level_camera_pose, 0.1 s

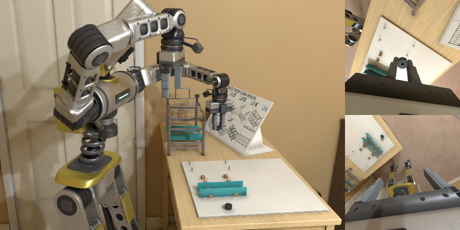R 2 266 1077, 0 100 0, -31 0 -95, 110. L 210 540 1504, 0 100 0, 91 0 41, 24. Base. Camera 742, 0 31 95, 100 -1 0
R501567519500600500469500405110 L552635626500600500591500541024 B500500500

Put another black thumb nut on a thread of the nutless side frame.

L548629641500600501584500555014
